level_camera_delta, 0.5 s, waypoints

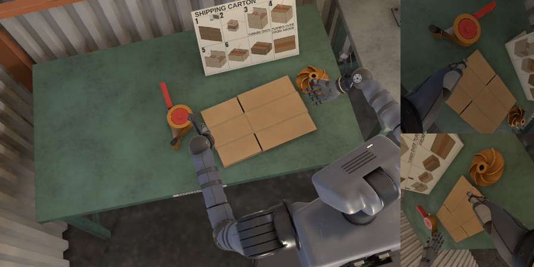R 212 1507 754, -95 17 -25, 4 89 45, 28, tips 56 104 74, 26 141 100, 5 153 102, -18 145 97, -39 121 87. L -100 1542 645, 72 46 52, 61 -78 -16, 28, tips 55 -104 74, 26 -141 100, 4 -153 102, -18 -145 97, -39 -122 86. Base. Camera 1674, -11 92 37, 99 12 0

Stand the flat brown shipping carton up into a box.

R504507501500500500500t500500500i501502497m500500501r500500500l499502497 L501503502497500500501t500501500i501497496m500500500r500500500l500498498 B500500501
